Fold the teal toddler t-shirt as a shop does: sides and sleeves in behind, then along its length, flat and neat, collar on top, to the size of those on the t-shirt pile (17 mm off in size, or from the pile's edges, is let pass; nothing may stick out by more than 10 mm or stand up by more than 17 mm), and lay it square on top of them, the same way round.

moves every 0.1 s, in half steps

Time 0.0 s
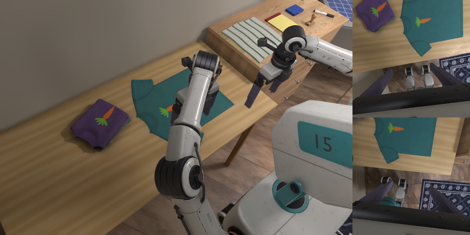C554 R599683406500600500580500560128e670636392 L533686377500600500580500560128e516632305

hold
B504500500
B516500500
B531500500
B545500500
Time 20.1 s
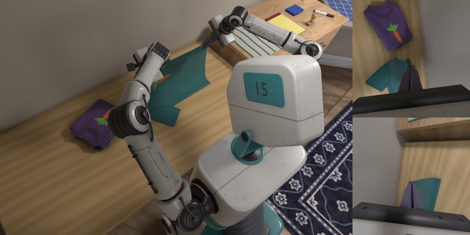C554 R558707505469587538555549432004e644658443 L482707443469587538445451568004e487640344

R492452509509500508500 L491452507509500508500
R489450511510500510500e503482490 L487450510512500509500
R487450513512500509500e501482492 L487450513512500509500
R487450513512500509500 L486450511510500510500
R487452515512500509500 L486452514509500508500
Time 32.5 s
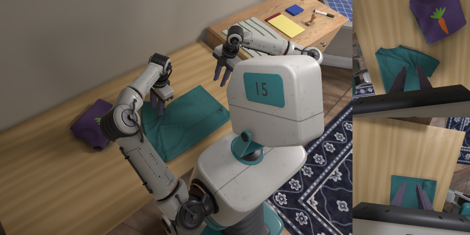C554 R576728466500600500563500422035e648666445 L504728419500600499437501578034e480650349

R468518530 L472518565
R470520526e466496509 L473520562
R470524526 L474524561
R470532526 L475532563
R471544528 L474544564
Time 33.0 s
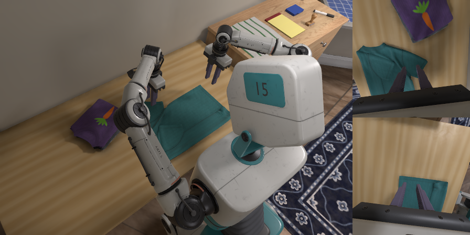C554 R567734473500600500563500422035e638667448 L496734436501600499437501578034e487661362

R473554527 L477556559
R476560521 L481562548
R486560514 L489560531
R494556505 L494554515
R498546501 L497544505
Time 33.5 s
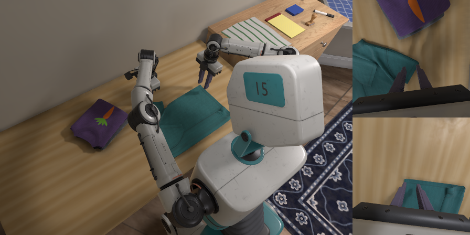C554 R562750478500600500563500422035e632673451 L492750446500600499437501578034e494677372

R500534500 L500534503
R500518500 L500520500
R500506500
hold
hold
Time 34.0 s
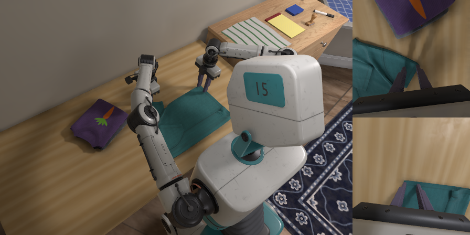C554 R562755478500600500563500422035e631675451 L492755447500600500437500578034e493679372

hold
R500502500 L500502500
L500504500
R500504500 L500508500
L500508500
R500504500 L500506500
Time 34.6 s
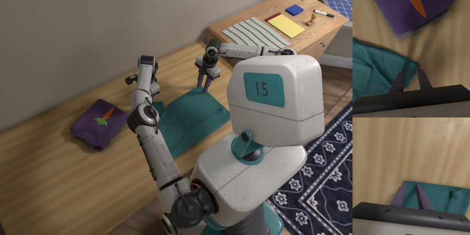C554 R562755478499600500563500422035e631675451 L492756447500600500437500578034e493679372

L500506500
R502502499 L500508500
R500504500 L500508500
R500504500 L500508500
L500508500
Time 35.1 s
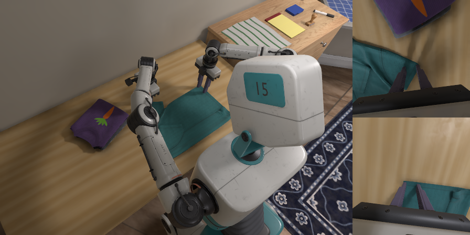C554 R562756478499600500563500422035e631675451 L492758447500600500437500578034e493680372

R500502500
R500504500
R500506500 L500508500500500500500
hold
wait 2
R498502501500500500490 L500508500500500500490
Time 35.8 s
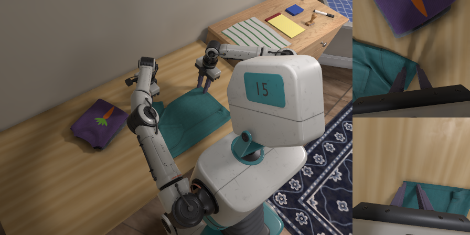C554 R562757478499600500563500422035e631676451 L492758447500600500437500578034e493680372

R498504501500500500490 L500506500500500500490
R500504500500500500490 L500506500500500500490
R500504500500500500493
L500508500500500500494
R500506500
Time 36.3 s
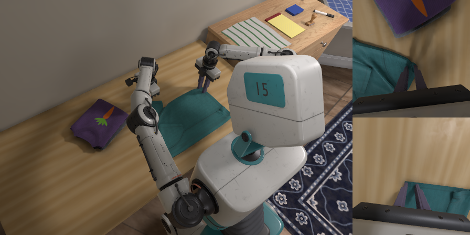C554 R562758478499600500563501422021e631676451 L492758447500600501437499578019e493680372

L500506500
R501506502
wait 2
R500506500500500500491 L500508500499500498491
R500506500500500500491 L500508500499500498491
R501508502499500498491 L500506500500500500491
